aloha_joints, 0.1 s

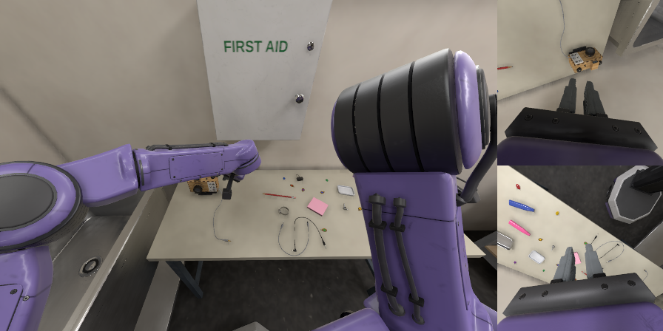R joints 149 -16 -66 122 59 -75 -86, 295 -498 281, -1 -1 -100, -45 89 0, 22. L joints 123 -5 63 79 62 92 -157, 573 -53 269, 59 24 -77, 35 79 51, 18. Torso joints 761. Base. Head -16 41. Camera 131 -24 686, 73 -21 -65, -28 -96 0
[2.138, -0.094, 1.102, 1.382, 1.079, 1.607, -2.744, 0.20, 2.604, -0.278, -1.145, 2.133, 1.038, -1.311, -1.506, 0.24, 0.761, 0.000, 0.000, 0.000, -0.285, 0.713]

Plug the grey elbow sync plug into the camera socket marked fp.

[2.152, -0.090, 0.980, 1.566, 0.852, 1.475, -2.605, 0.20, 2.616, -0.318, -0.972, 2.200, 1.059, -1.190, -1.599, 0.24, 0.762, 0.000, 0.000, 0.000, -0.285, 0.712]
